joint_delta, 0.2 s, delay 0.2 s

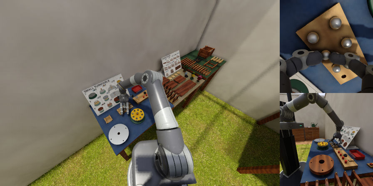R joints -4 67 32 79 -52 59 -150, 615 262 820, -11 0 -99, -99 1 11, 11, tips 0 -19 157, 30 119 162, 0 15 160, -30 118 162. Torso joints 837. Base. Camera 18 150 1703, 66 -6 -75, -9 -100 0

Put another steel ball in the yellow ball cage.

R517462510532512515501489t500505498i500488509m500490495r500487508 B500500500
